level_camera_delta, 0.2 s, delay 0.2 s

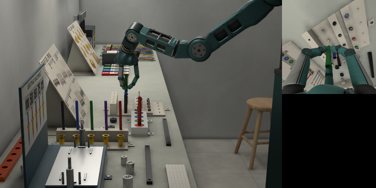R -58 464 1917, -1 100 0, 52 1 -85, 8, tips 0 -14 152, 11 6 152, -10 6 152. Base. Camera 564, 0 25 97, 100 -1 0

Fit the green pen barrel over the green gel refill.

R512440438500500500492t500504498i495497498m506497497 B500500500
